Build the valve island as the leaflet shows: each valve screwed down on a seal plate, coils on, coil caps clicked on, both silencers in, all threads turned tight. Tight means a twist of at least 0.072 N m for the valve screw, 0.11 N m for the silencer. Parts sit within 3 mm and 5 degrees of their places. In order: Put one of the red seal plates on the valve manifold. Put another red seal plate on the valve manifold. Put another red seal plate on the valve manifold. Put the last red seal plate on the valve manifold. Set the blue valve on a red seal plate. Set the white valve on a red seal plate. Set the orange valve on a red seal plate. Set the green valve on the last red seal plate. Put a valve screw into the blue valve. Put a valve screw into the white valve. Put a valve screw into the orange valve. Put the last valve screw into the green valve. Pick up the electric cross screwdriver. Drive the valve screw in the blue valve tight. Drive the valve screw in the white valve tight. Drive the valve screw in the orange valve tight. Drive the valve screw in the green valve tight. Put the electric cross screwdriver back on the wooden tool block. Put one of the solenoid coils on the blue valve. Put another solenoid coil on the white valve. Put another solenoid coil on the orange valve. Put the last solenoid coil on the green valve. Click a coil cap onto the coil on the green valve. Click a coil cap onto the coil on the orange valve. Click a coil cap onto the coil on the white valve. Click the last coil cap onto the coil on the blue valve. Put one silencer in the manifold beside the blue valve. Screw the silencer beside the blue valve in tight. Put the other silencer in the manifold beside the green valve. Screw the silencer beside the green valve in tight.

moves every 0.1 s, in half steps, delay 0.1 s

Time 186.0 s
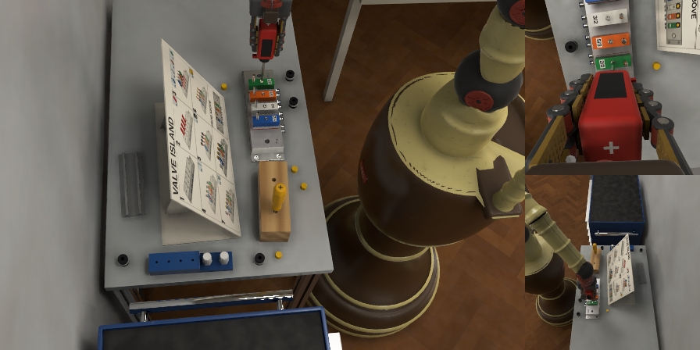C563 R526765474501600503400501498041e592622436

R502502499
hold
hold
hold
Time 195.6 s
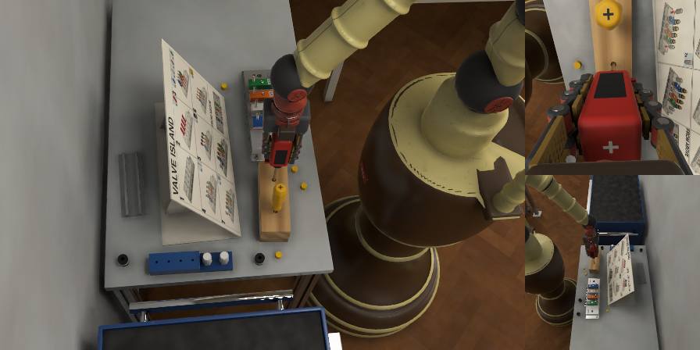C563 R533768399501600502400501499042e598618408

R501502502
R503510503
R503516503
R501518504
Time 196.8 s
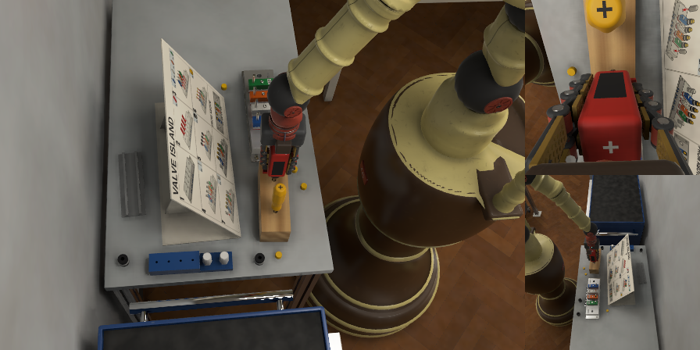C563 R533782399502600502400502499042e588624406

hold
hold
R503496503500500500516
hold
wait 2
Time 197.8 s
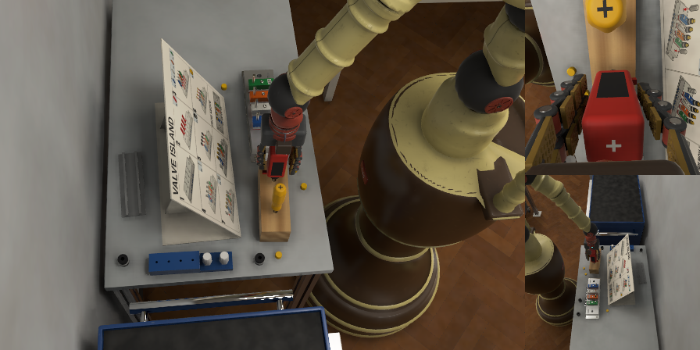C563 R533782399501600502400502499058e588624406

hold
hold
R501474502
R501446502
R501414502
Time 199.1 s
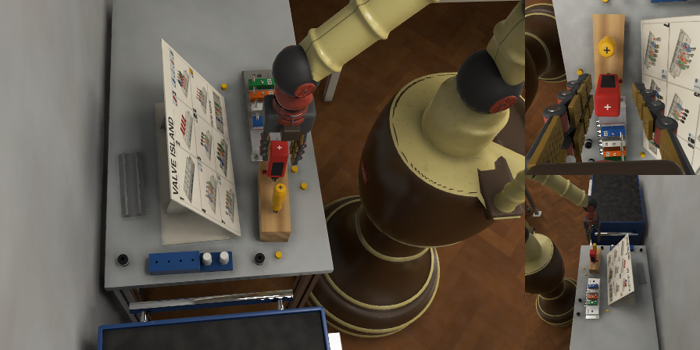C563 R531749384500600503400500491042e609612407

R487564412497488500500
R491574420496490501500
R492580427496490501500
R494588435496490501500
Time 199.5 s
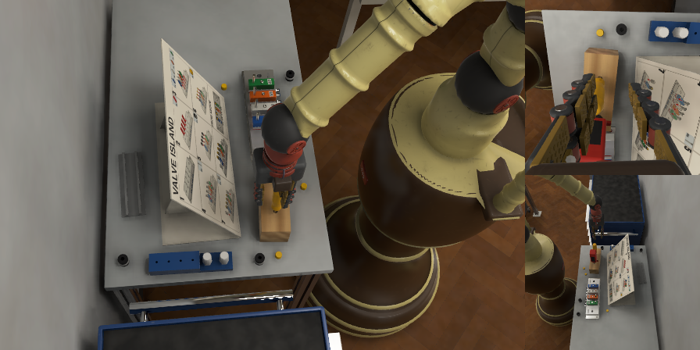C563 R527765364500600502402501482038e593621394

R493594444496492501500
R494600455497494503500
R497604468497496503500
R500604484
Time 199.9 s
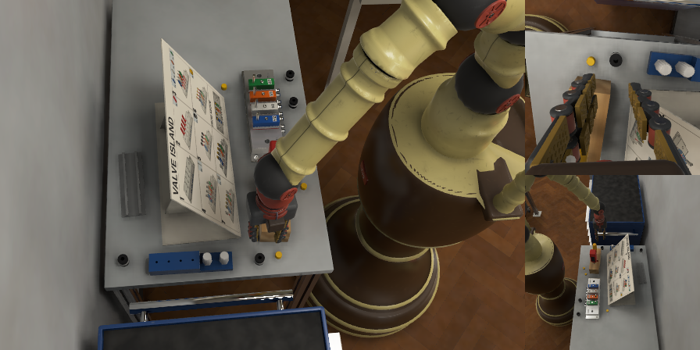C563 R526787354500600501402501478038e580632383

R502600496
R503578500
R504554502
R501524502
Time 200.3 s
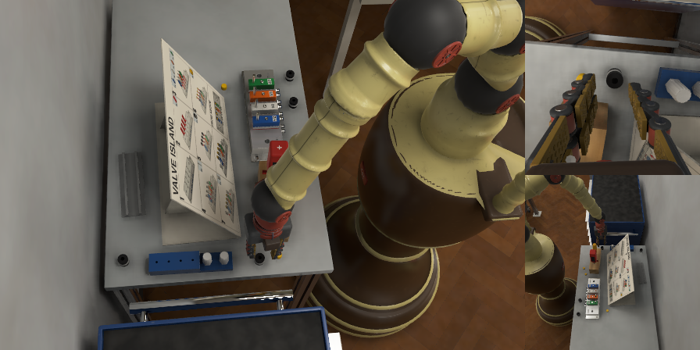C563 R525803353500600501403500478038e572642379

R503508503
hold
hold
R498520501
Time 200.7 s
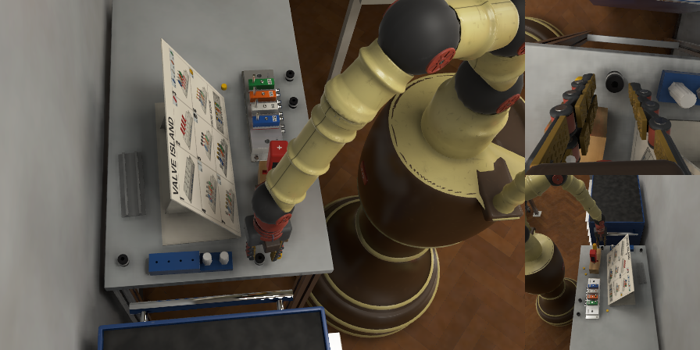C563 R526805353500600500403500478038e571644378

R496542501
R497544503
R498526501
R504510502
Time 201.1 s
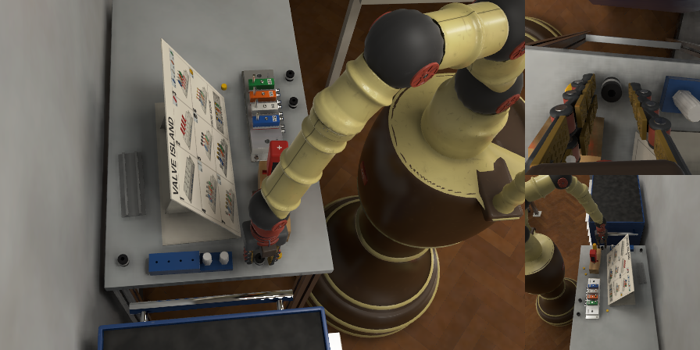C563 R524813353500600500403500478038e567649376

hold
R503496503500498500500
R503496503500498500482
hold
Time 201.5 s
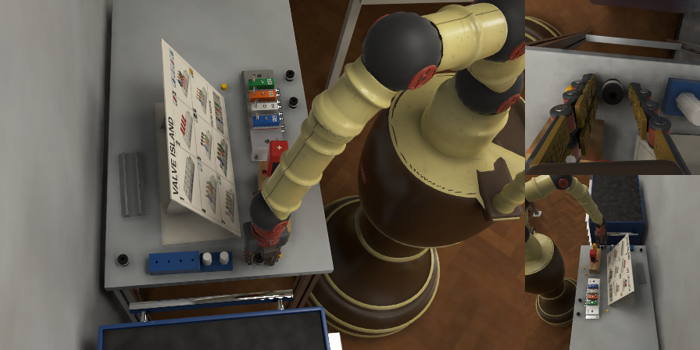C563 R525814353500600500403500477038e566650375

hold
R501496502
hold
hold
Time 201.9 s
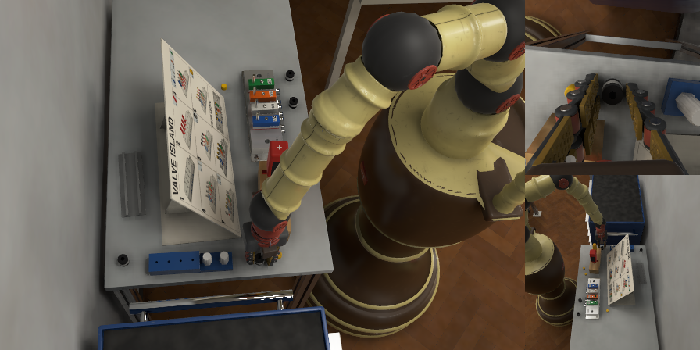C563 R525814353500600500403500477023e566650375

hold
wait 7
R503474503500500500492
R503448503
R498418507
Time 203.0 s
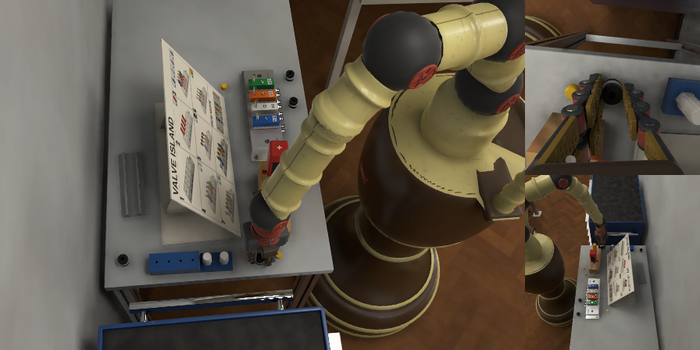C563 R525811353500600500403500477023e569647377

R494404518
R482406544499502498500
R472420570500504497504
R465434586502504499500
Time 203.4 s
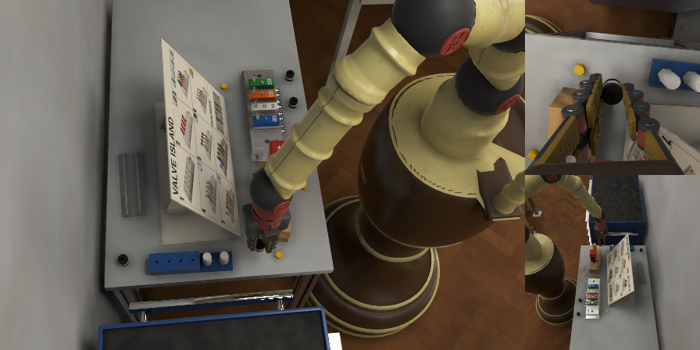C563 R523794357499600500403499477022e575637383

R465442593503504500500
R468446596501504502500
R473448600500504500500
R479454603502504499500
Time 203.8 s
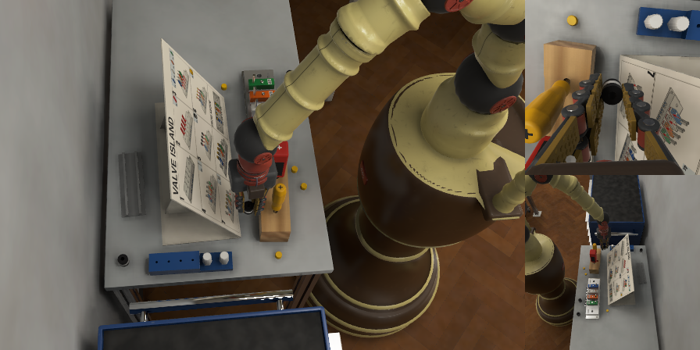C563 R516782376500600499402499480022e578630396

R484456606503504500500
R491460609503504500500
R501464611503504500500
R510472613503506500500
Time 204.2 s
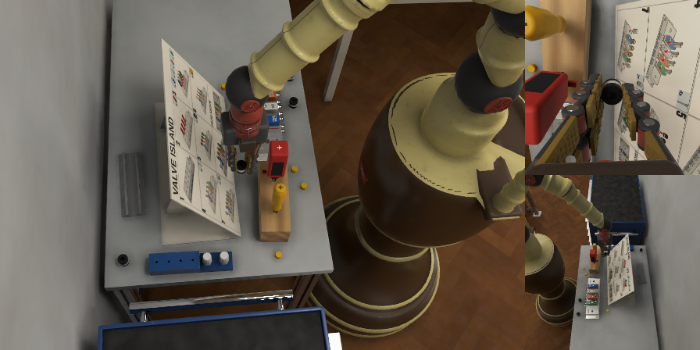C563 R512772400500600499401499483022e583624409

R517478613
R526486611502504499500
R533496610502504499500
R536514607503504500500
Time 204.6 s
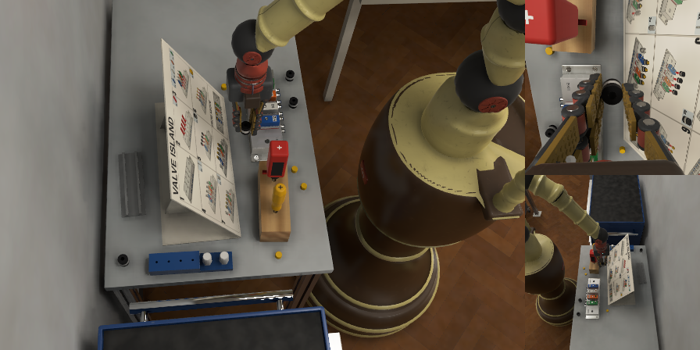C563 R515769420500600499401499486022e586622417

R537532599503504500500
R531556575502504499500
R522572552
R512566527
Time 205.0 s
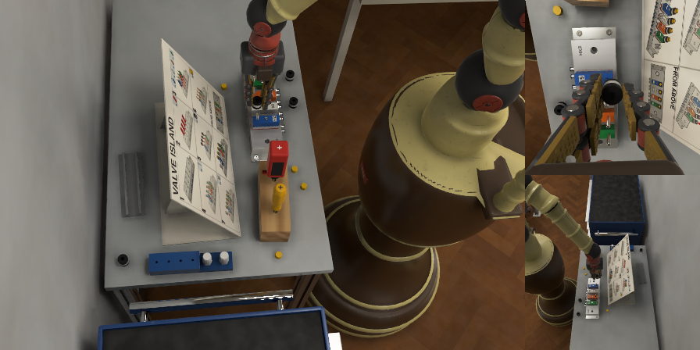C563 R522777441500600498401500489022e583626427

R505544509
R504520502
hold
hold
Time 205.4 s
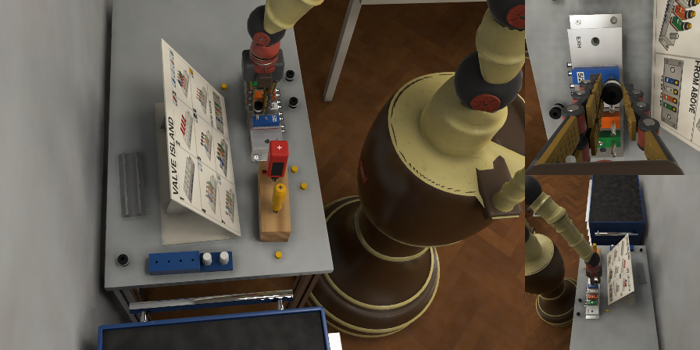C563 R523786444500600499401500489022e580630429

R502496499
hold
hold
R502498499
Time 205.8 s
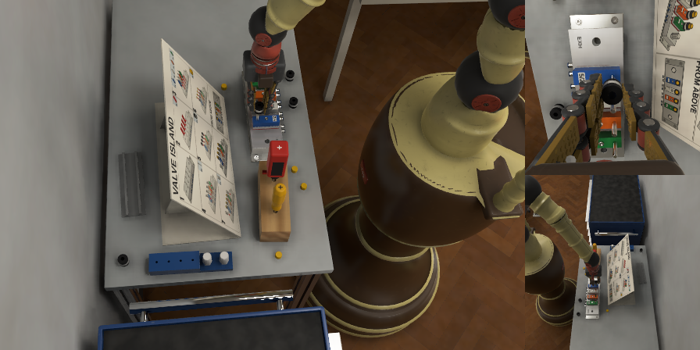C563 R523786444500600499401500489022e579630429

hold
R502498499
R502496499
hold
R502496499
R502500499
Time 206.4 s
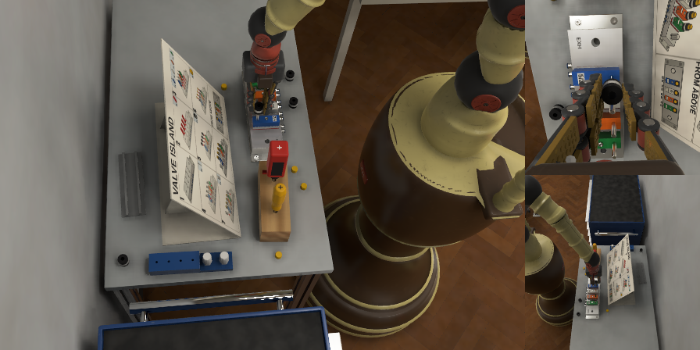C563 R523786443500600499401500489022e579630428

R502506499
R502510499
R503512500
R504510499
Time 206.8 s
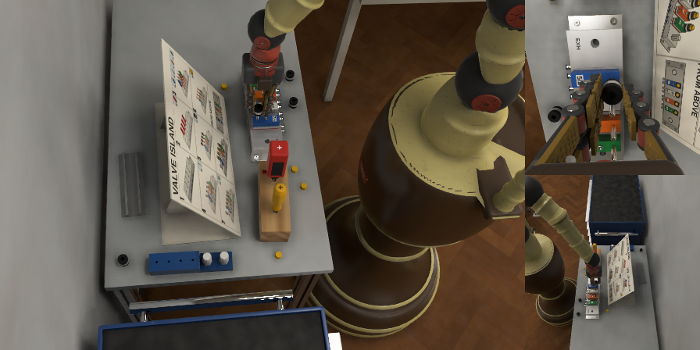C563 R523789443500600499401500489022e578631429

hold
hold
hold
R502516499
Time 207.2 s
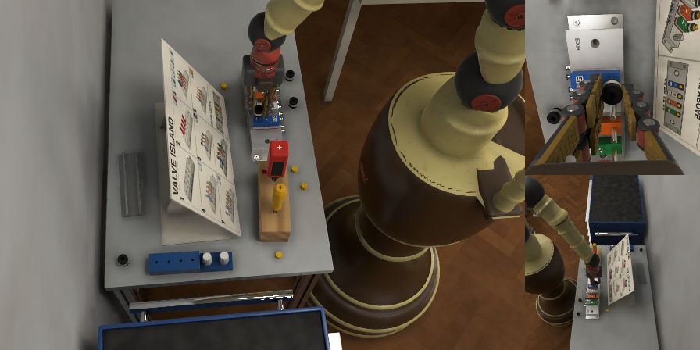C563 R523790443500600500401500489022e577632429

R502534499
R502536499
R502520499
R502506499501500502500
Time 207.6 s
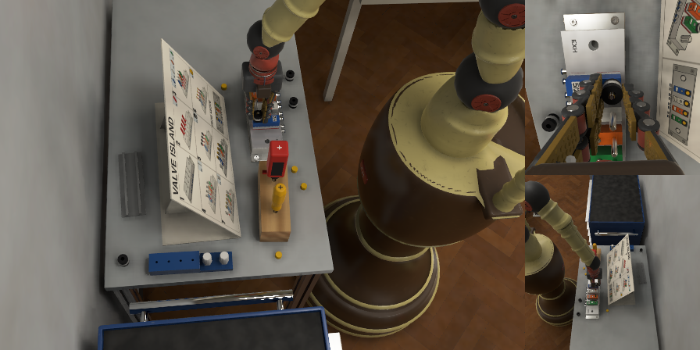C563 R523796443500600499401500489022e573636430

hold
hold
R502498499500500500510
R502498499500500500509
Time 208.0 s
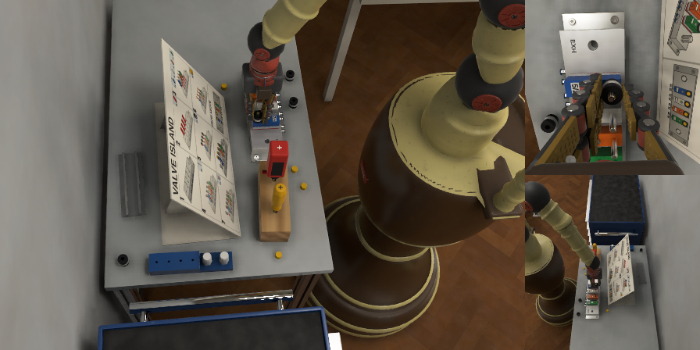C563 R523796443500600500401500489022e573636430

hold
hold
hold
hold
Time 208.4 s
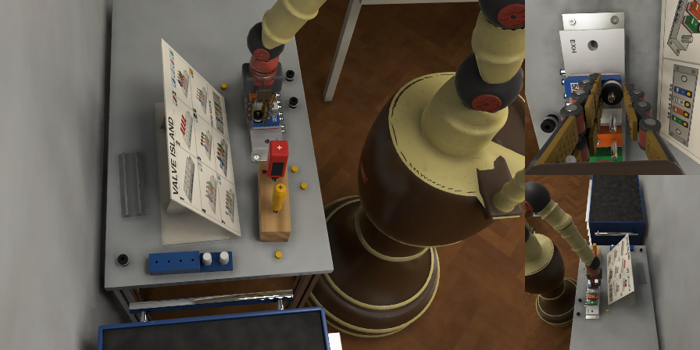C563 R523797443500600500401500489030e573636430

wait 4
R503496500
hold
hold
R504476499
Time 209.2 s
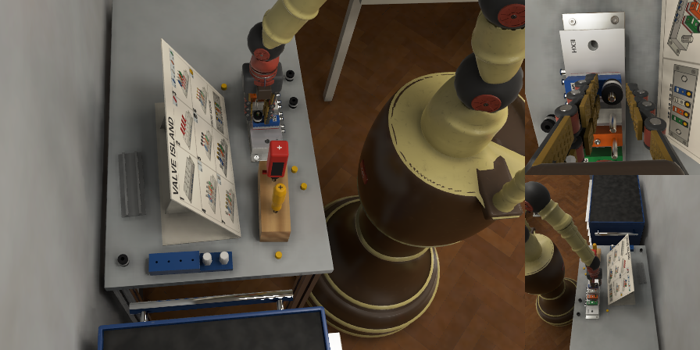C563 R523796443500600500401500489031e573636430

R503452497
R495422491
R488406482500500500507
R473400468
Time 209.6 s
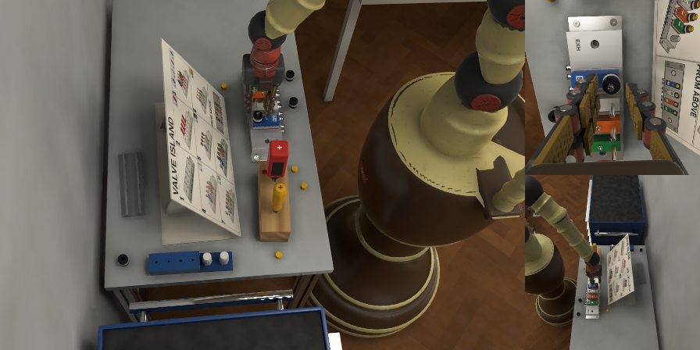C563 R522782442499600500401499489031e582627427

R463406452
R452416441
R444424435
R440432430
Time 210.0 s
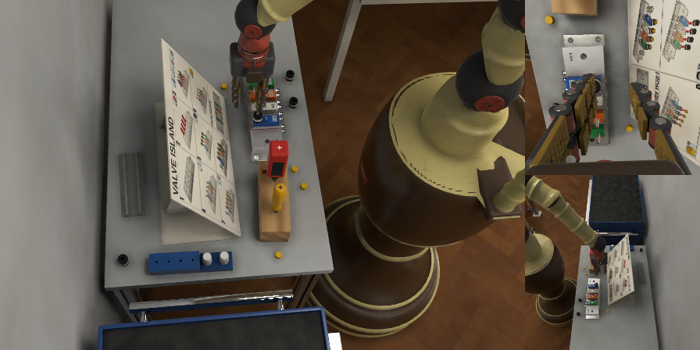C563 R514766432499600501401499490038e587622421

R439438429
R438444424
R437450423
R434456420
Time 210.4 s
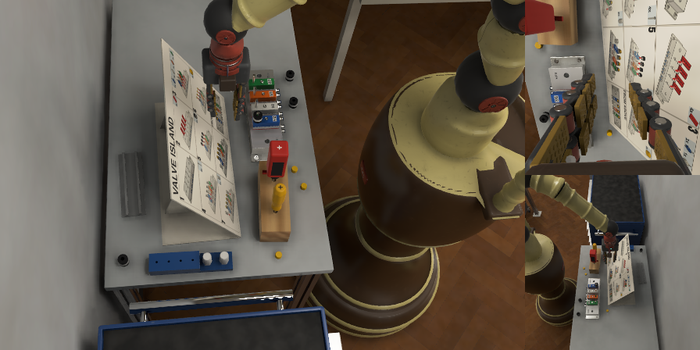C563 R498752414500600501401500489038e584621413

R432462421
R431468419
R430474418
R430482418
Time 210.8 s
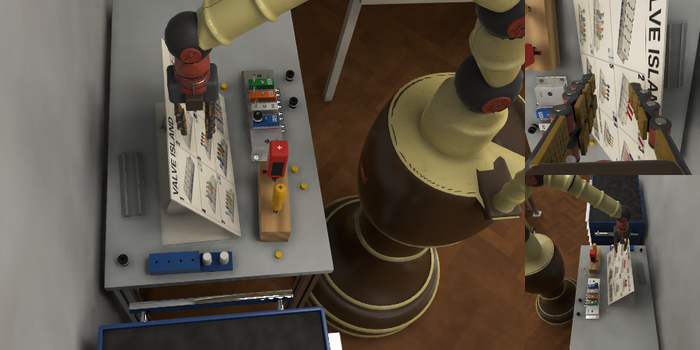C563 R483746396500600501401500490038e575625406

R430488418
R430496418
R430506418
R431518419
